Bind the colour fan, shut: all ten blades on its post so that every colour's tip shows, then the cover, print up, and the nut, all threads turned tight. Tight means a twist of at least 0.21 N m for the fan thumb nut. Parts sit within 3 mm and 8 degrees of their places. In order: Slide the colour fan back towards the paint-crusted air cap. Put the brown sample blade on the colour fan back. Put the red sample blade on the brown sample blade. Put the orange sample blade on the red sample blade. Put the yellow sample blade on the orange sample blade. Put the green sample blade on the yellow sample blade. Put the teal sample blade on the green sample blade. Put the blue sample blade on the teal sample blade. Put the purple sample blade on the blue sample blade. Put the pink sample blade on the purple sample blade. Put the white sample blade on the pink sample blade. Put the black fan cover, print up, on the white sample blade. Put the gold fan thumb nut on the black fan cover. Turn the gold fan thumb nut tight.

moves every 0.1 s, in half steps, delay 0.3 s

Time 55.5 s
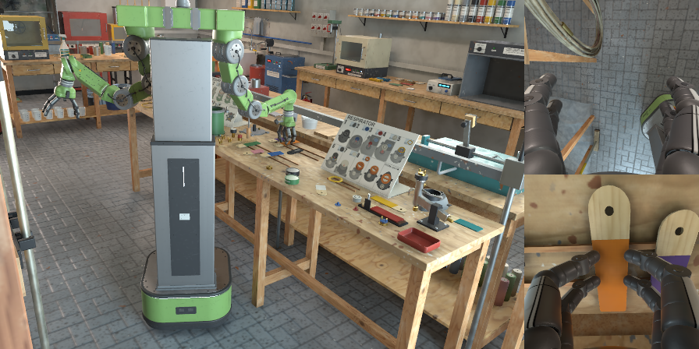C522 R544682851500600500442500581027t518479645i518523646m482523646r482477646e491625795 L259637778469595506576521561126t518574647i518426647m482426647r482574647e346611760

R501390472507514493500i500487496m500486495
R501396447512530488500
R503408427517542487500
R502420423511546494500
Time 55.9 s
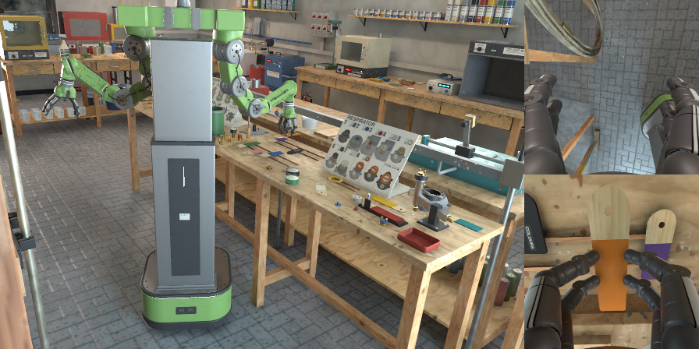C522 R544665849502600503444499583027t518479646i518522646m482522646r482477646e491623794 L259637778469595506576521561126t518574647i518426647m482426647r482574647e346611760

R501426429504544503500
R500430435499542508500
R498430435497542508500
R496438444497536508500
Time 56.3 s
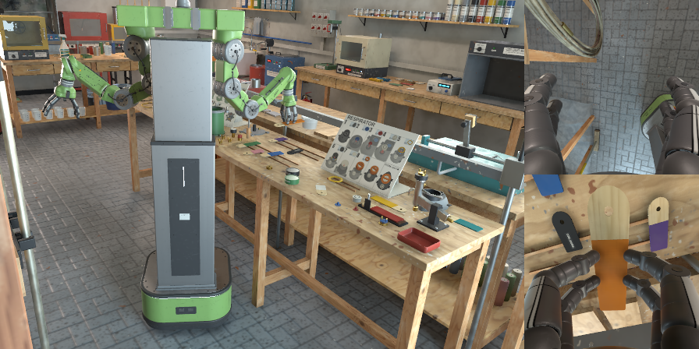C522 R545646836511599510470494595027t518479646i518522646m482522646r482477646e486620785 L259637777469595506576521561126t518574647i518426647m482426647r482574647e346611760

R497458461497524506500
R498476477498514502500
hold
hold
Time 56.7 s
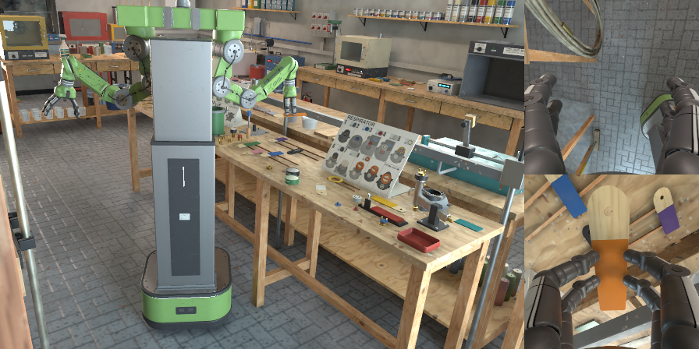C522 R544632823508599506497494600027t518479646i518522646m482522646r482477646e483604780 L259637777469595506576521561126t518574647i518426647m482426647r482574647e346611760

hold
hold
B499499497
B496494490
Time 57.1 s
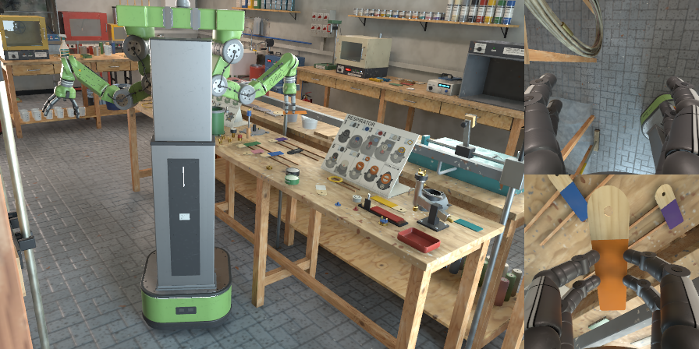C522 R544631822508600505501495600027t518479646i518522646m482522646r482477646e482603780 L259637777469595506576521561126t518574647i518426647m482426647r482574647e346611760

B491488479
R507502495502500502500 B485482466
B480477455
B476471446
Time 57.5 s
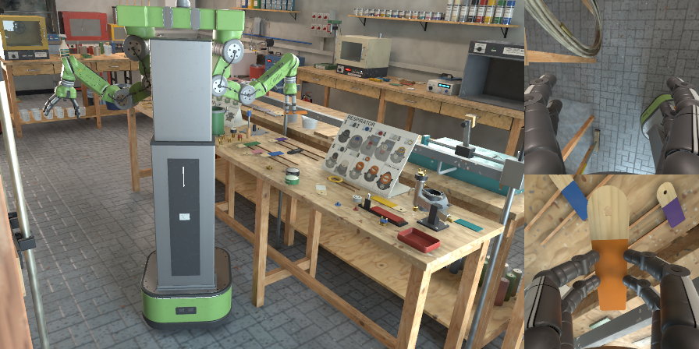C522 R546630819509599505503495600027t518479646i518522646m482522646r482477646e486603776 L261638780470595507578520560126t518574647i518426647m482426647r482574647e349611761

B473467438
B469464431
B467462426
B465460421
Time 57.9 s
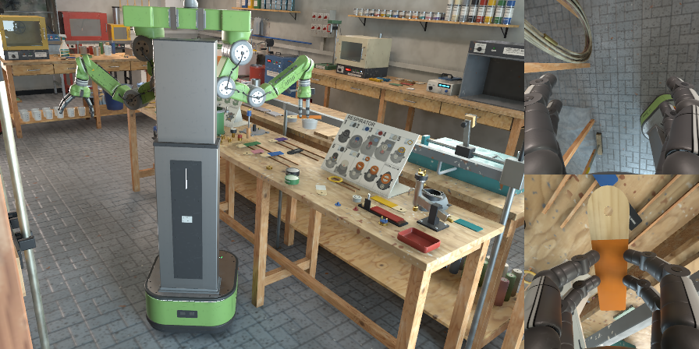C522 R568631791508600504517494598027t518479646i518522646m482522646r482477647e503603756 L280637793471595511585521548126t518574647i518426647m482426647r482574647e366611762

B464459419
B464459420
B465460422
B467462426
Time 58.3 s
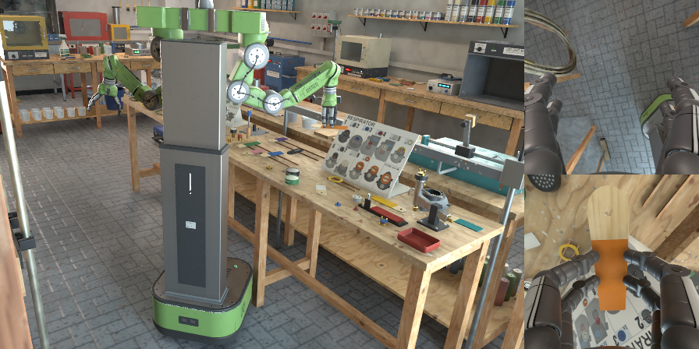C522 R593631744509600502538494592027t518479646i518522646m482522646r482477647e522603723 L312637810474595517594521528126t518574647i518426647m482426647r482574647e389611760

B469464430
B472468437
B476473447
B481477456
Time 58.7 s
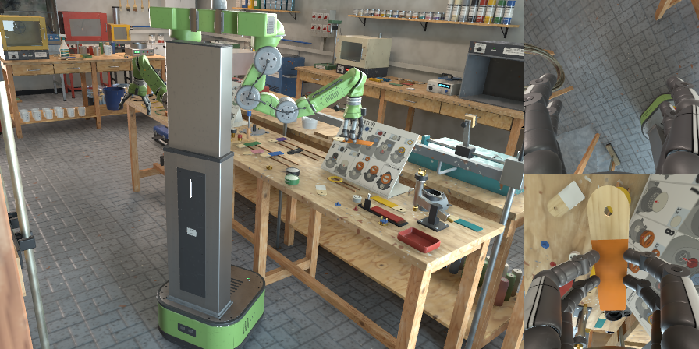C522 R607631690509600500558494581027t518479646i518522646m482522646r482476647e533603687 L348637817478595523598521506126t518574647i518426647m482426647r482574647e411611752

B486482466
R497498506498500500500 B491488478
R499498506 B496495490
hold
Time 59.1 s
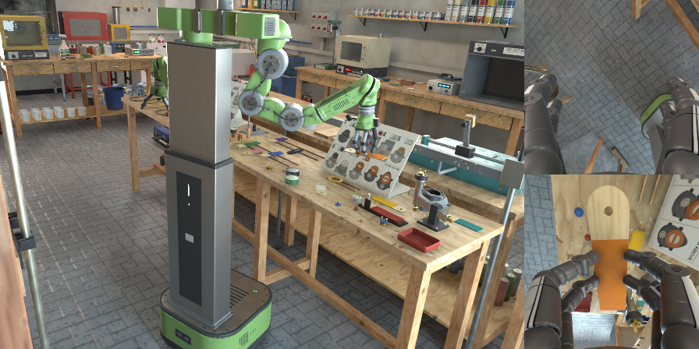C522 R608631653509600499570494571027t518479646i518522646m482522646r482476647e535603664 L372637818482595526597521491126t518574647i518426647m482426647r482574647e423611746

hold
hold
hold
hold
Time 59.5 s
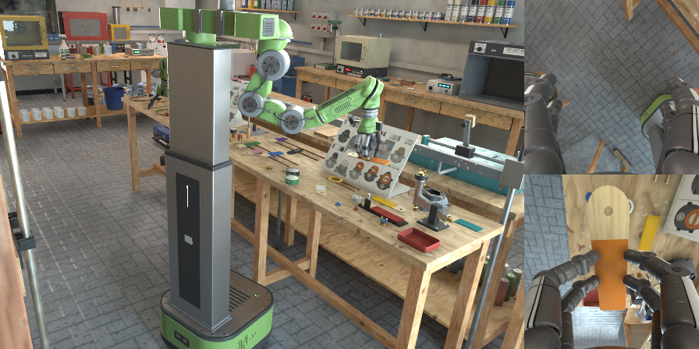C522 R608631647509600498572494569027t518479646i518522646m482522646r482476647e535603662 L376637818483595526597521489126t518574647i518426647m482426647r482574647e425611745

R508510491500502500500
R514520488500504498500
R525538484500506498500e515524495
R538556479501510496500
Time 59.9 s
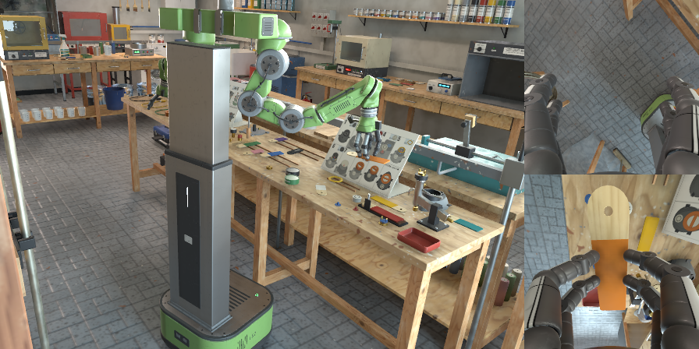C522 R608631648509600498572495569027t518479646i518522646m482522646r482476647e535604662 L376637819483595526597521489126t518574647i518426647m482426647r482574647e425611745

R550574470501514496500
R557582466500514498500e539538485 Le500498500
R555586465503514509500
R548584468505512517500
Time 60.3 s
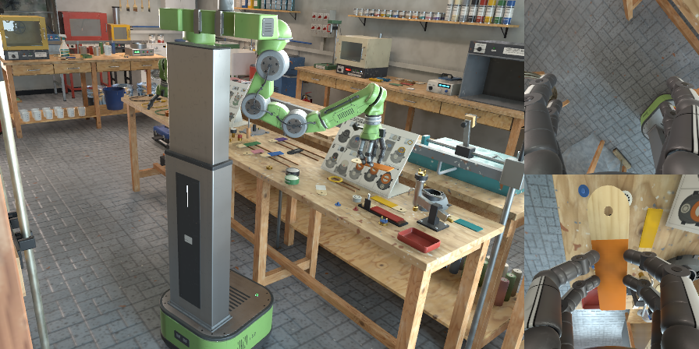C522 R615640644510599498576493565027t518479646i518522646m482522646r482476647e541611660 L376637819483595526597521489126t518574647i518426647m482426647r482574647e425612745

R530578479504508513500
R512572492
R498554498
R496532499
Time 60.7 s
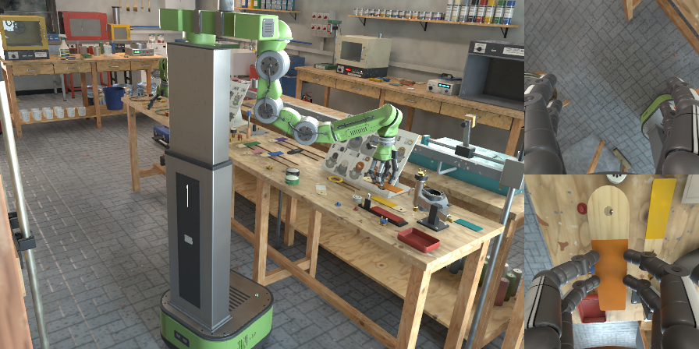C522 R626659637501600500582499557027t518479646i518522646m482522646r482476647e553613656 L376637819483595526597521489126t518574647i518426647m482426647r482574647e425611745

R496514499
hold
hold
R500500500
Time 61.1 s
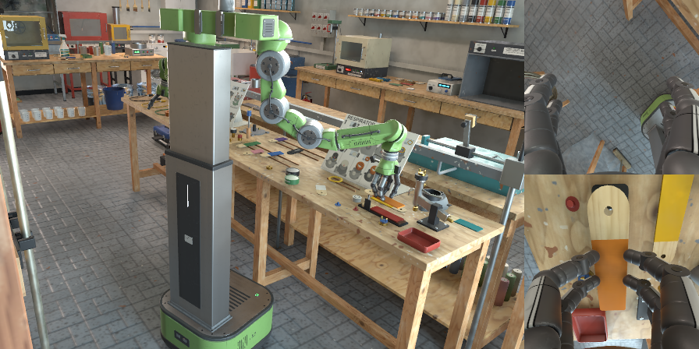C522 R626669637501600500582500557027t518479646i518522646m482522646r482476647e552617656 L376637819483595526597521489126t518574647i518426647m482426647r482574647e425611745

hold
R499502504498500500500
R499504506496500499500
R499512506496500499500
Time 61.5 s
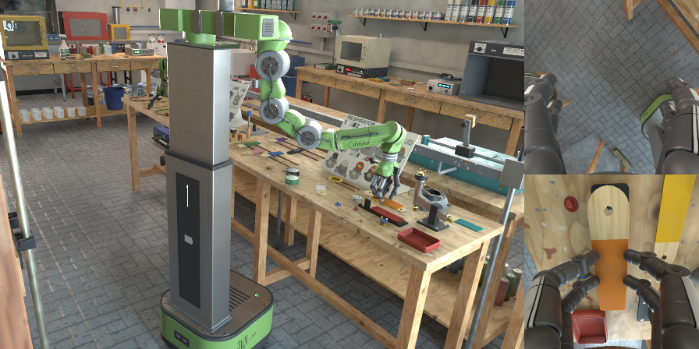C522 R626669637501600500582499557027t518479646i518522646m482522646r482476647e552617656 L376637819483595526597521489126t518574647i518426647m482426647r482574647e425611745

R500522502
R498536500
R498544500
R498542500
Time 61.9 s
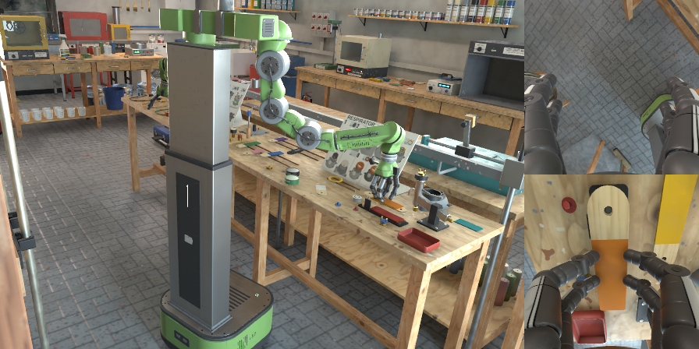C522 R626671638501600498582500557027t518479646i518522646m482522646r482476647e551618657 L376637819483595526597521489126t518574647i518426647m482426647r482574647e425611745

R498530500m500498500r500502499
Rt500504498i500492497m500504501r500495501
R498500498t500493501i500507502m500513504r500486504
Rt500487503i500516504m500519505r500481505
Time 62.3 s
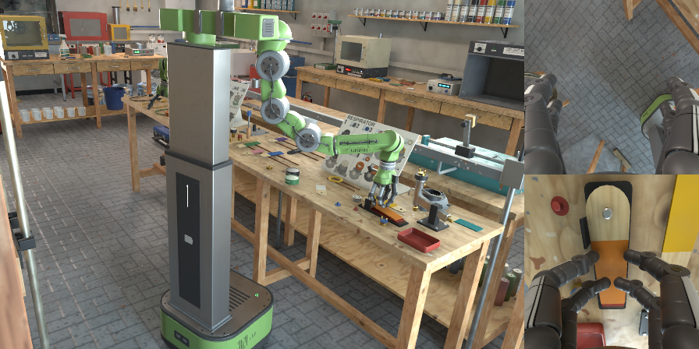C522 R626680638501600498582501557024t518480645i518520645m482509642r482492642e551620657 L376637819483595526597521489126t518574647i518426647m482426647r482574647e425611745

Rt500488503i500515504m500516504r500484504
Rr500490502
hold
Ri500503500m500503500r500497500
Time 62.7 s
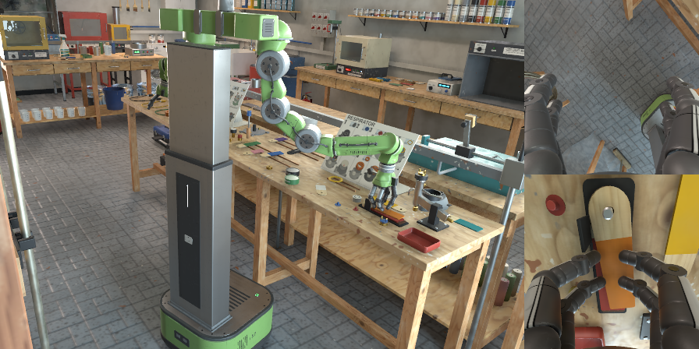C522 R626681638501600498582500557031t518476646i518522645m482522646r482478646e551620657 L376637819483595526597521489126t518574647i518426647m482426647r482574647e425611745

R498496500504500501500t500493500i500508500m500508500r500492500
R500494500506500503500t500492500i500509500m500509500r500491500
R504496499
R506500499
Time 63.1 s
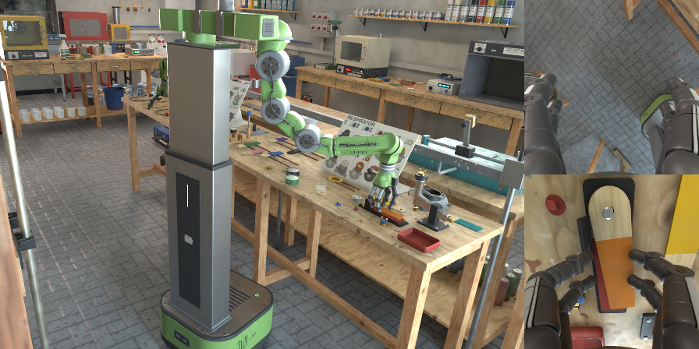C522 R626681638501600498582500557042t518471647i518529647m482529647r482471647e551620657 L376637819483595526597521489126t518574647i518426647m482426647r482574647e425611745

hold
Rt500499500
R498506500
R498514500
